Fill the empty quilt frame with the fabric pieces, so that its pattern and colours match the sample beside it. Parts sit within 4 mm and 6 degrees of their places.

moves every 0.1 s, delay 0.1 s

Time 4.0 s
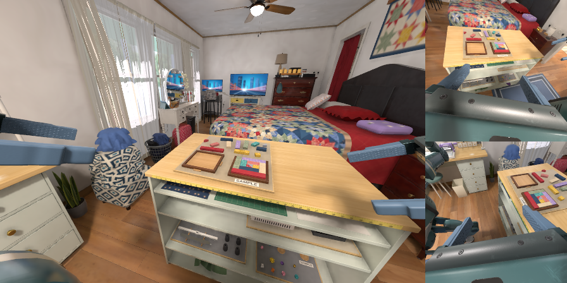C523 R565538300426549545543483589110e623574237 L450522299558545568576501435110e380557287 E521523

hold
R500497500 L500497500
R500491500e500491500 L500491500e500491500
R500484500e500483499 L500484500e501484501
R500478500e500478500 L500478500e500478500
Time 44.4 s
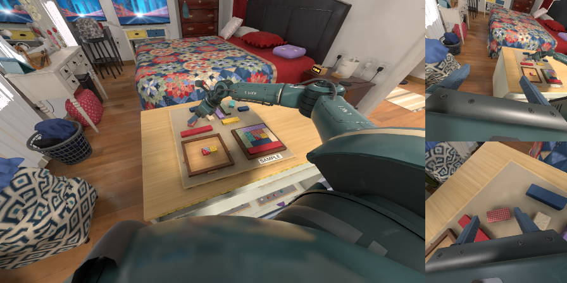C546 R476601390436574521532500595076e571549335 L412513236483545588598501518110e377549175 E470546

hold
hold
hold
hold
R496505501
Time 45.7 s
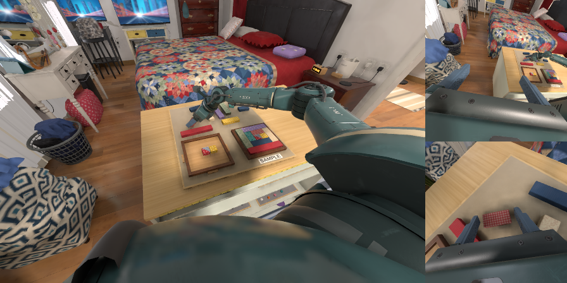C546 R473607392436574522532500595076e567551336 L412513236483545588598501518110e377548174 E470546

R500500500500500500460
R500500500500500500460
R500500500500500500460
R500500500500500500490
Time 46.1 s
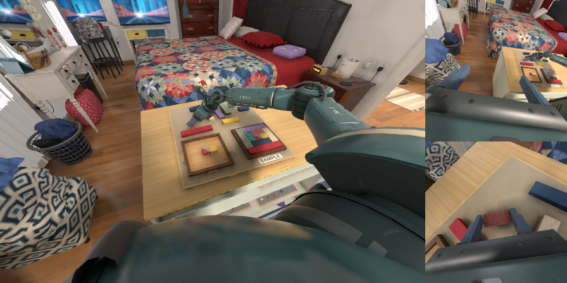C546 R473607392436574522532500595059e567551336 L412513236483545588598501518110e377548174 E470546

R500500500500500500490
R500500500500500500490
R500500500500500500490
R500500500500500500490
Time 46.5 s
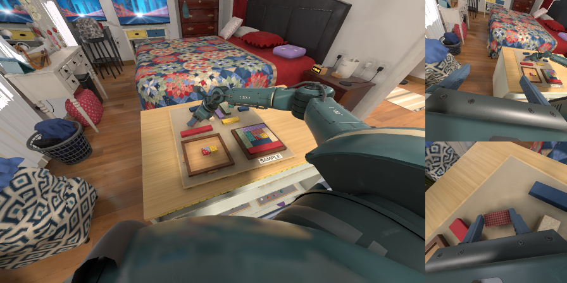C546 R473607392436574522532500595055e567551336 L412513236483545588598501518110e377548174 E470546

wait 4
R500490499500502500500
R501481497500504500500
R506479490500509499500
R511483481500514500500
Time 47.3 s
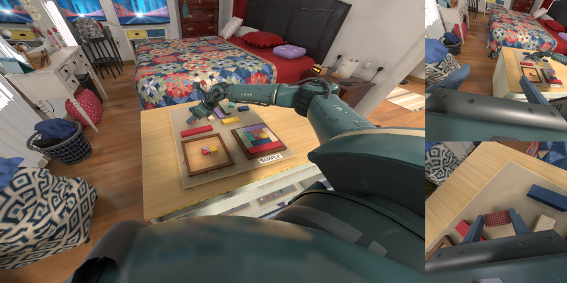C546 R473602390438574525537500593055e569549336 L412513236483545588598501518110e377548175 E470546

R513489475500517500500
R513495474499518500500
R513498475500518500500
R513500475500519500500
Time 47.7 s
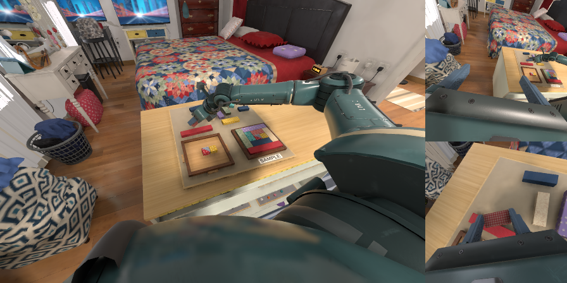C546 R479598380446574540559500581055e578543334 L412513236483545588598501518110e377548175 E470546

R513499476500519500500
R513499477500519500500
R513501475499519500500
R514500475500519501500
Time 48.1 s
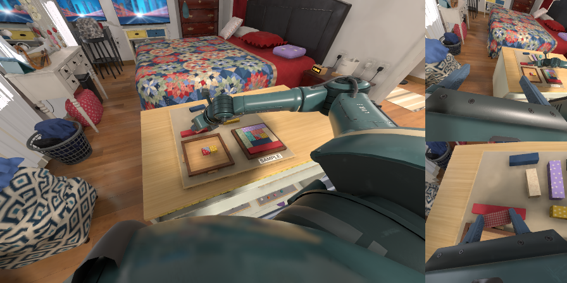C546 R485598369460574554580500560055e581545332 L412513236483545588598501518110e377548174 E470546

R514501474500518501500e494502502
R514502474500517500500
R512503478500513499500
R509505483499509500500
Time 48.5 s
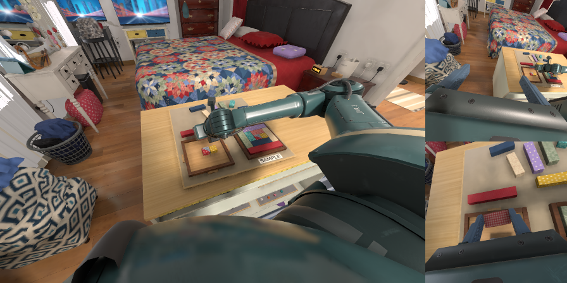C546 R491598357474574563593501537055e579547333 L412513236483545588598501518110e377548175 E470546

R505504489499505500500
R502502494500503500500
R501501498
R501501499
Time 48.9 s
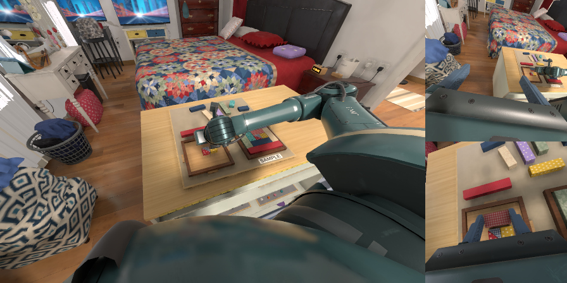C546 R493599353479574564595501530055e578549333 L412513236483545588598501518110e377548174 E470546

hold
hold
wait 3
R500503501
R500506501
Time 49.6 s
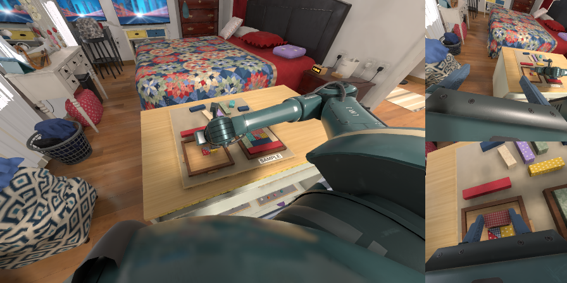C546 R493600353479574564595501530055e578549333 L412513236483545588598501518110e377548175 E470546

R500509500
R500510500
R500510499
R500508498
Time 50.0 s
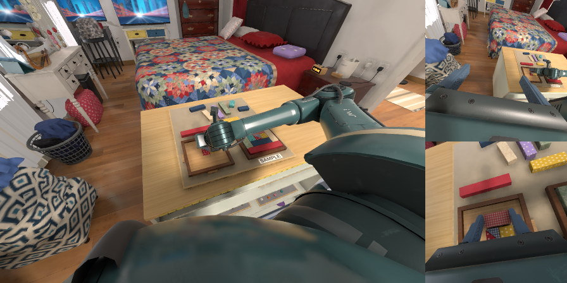C546 R494604353479574564595501530055e578550333 L412513236483545588598501518110e377548175 E470546

R500505498
R500503499500500500514
hold
hold
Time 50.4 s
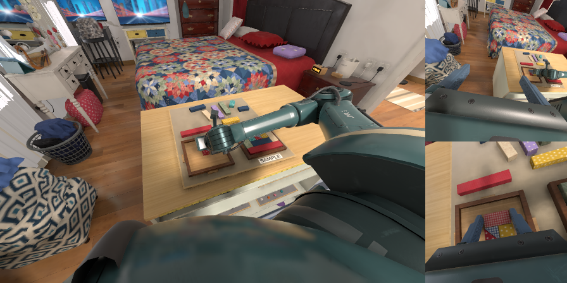C546 R494606352479574564595501530063e577552333 L412513236483545588598501518110e377548175 E470546

hold
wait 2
R501490502500501500500
R503481506500502500477
R508481520500503500500
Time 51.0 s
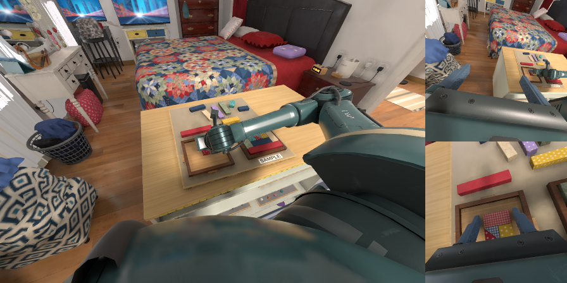C546 R494604353479574564595501530069e577551333 L412513236483545588598501518110e377548174 E470546

R515487535500505499500
R519493544500508500500e513490495
R521497548500509500500e510492496
R521499549500509500500e505494498
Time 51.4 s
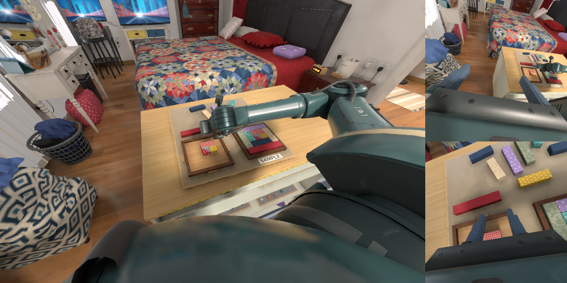C546 R500598366485574565598501522046e582547331 L412513236483545588598501518110e377549175 E470546

R521500549500509500500
R521500549500510500500
R521500549500510500500
R521500548500509500500
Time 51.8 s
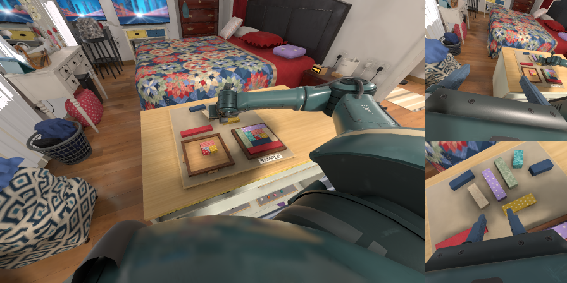C546 R509598388494574567600501507046e583545331 L412513236483545588598501518110e377548174 E470546

R521500548501510500500
R521500548501510500500
R520500548500509500500
R520502547500508500500e480499508
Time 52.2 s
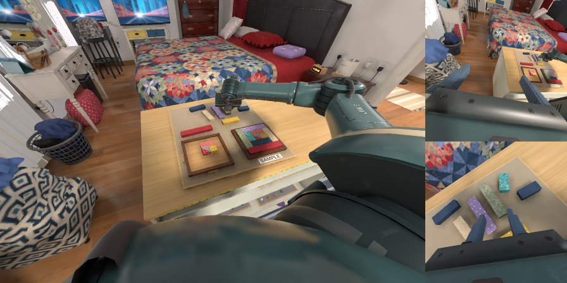C546 R519598410504574567600501492046e579546333 L412513236483545588598501518110e377548174 E470546

R518503544501507500500
R514505534501505499500
R509507523501503499500
R505505513
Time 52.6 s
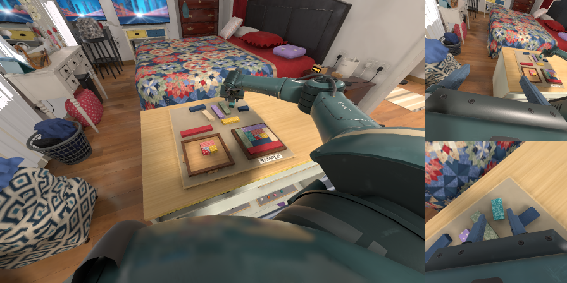C546 R527599428512574566598501482046e569547336 L412513236483545588598501518110e377548174 E470546

R502502506500501500500
R500501503
hold
hold
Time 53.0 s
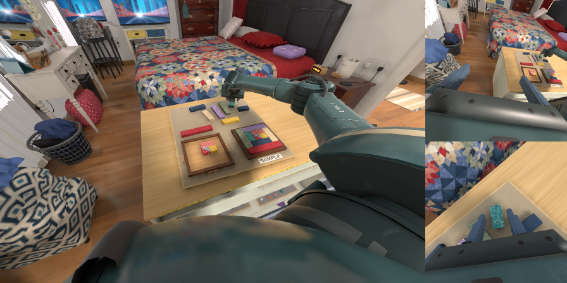C546 R528601432513574566598501480046e566548337 L412513236483545588598501518110e377548174 E470546

hold
hold
R501506505
R501512509
R500513507500501500500
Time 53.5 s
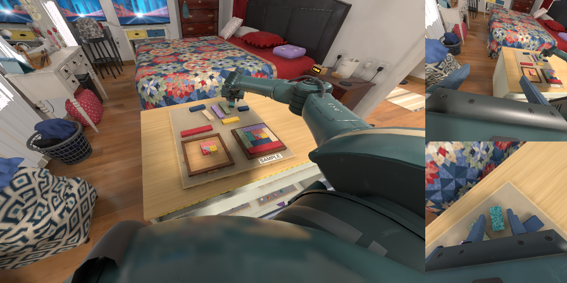C546 R528602434513574566598501480046e565548337 L412513236483545588598501518110e377548174 E470546

R500510503
hold
R500502500
hold
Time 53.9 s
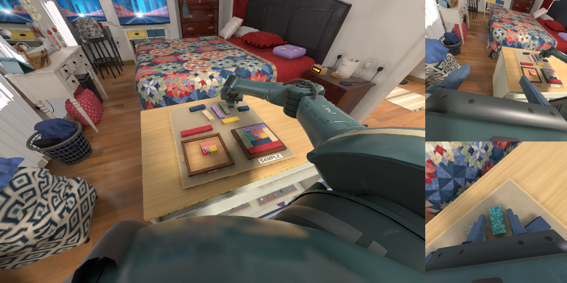C546 R528606435513574566598501479046e561550338 L412513236483545588598501518110e377548174 E470546

R500500500500500500460
R500499500500500500460
R500499500500500500460
R500500500500500500467
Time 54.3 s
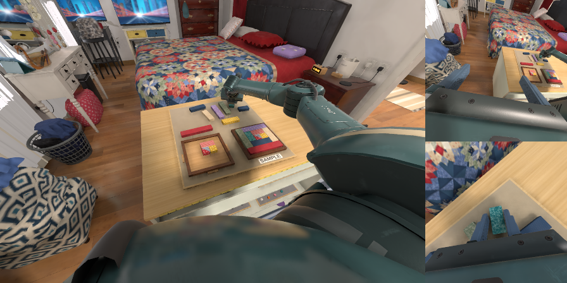C546 R528606435513574566598501479029e561550338 L412513236483545588598501518110e377548174 E470546

hold
hold
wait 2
R500490499500499500500
R498479496
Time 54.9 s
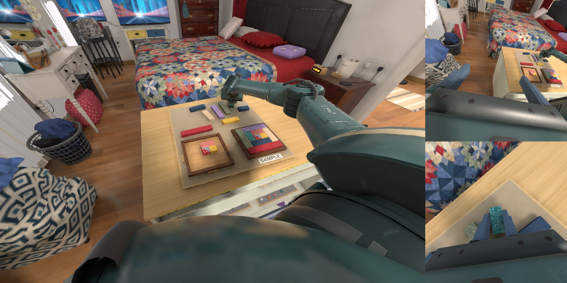C546 R528606435513574566598501479027e561550338 L412513236483545588598501518110e377548174 E470546

R492476483500497500500
R484480469500495500500
R480488459500494500500
R477495453499493500500
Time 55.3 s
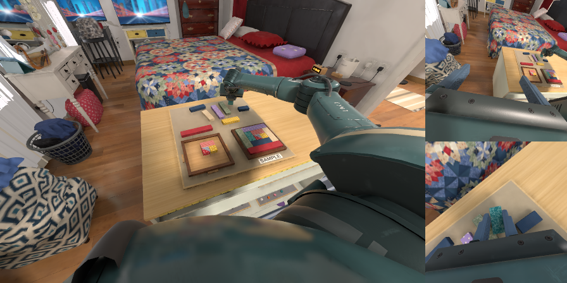C546 R525597428510574567599501484027e569546336 L412513236483545588598501518110e377548174 E470546

R476499451499492500500e519495493
R475501451500492500500
R475501451500491500500
R476501450499491500500
